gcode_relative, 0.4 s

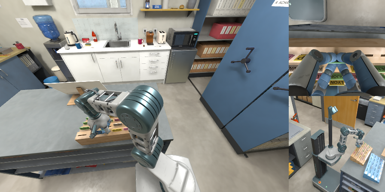R 327 375 132, 0 0 -100, 68 74 0, 6, tips 0 -13 157, 12 0 158, 0 12 158, -12 0 157. Base. Camera 22 156 703, 71 -6 -70, -9 -100 0

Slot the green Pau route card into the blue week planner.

G91 G1 X12.7 Y-10.1 Z50.4 A0.0 B0.0 C0.0 S0.0
M100 (thumb) 0.0 5.5 -2.9
M100 (index) -7.8 0.0 -4.8
M100 (middle) 0.0 -7.3 -3.8
M100 (ring) 7.3 0.0 -4.6
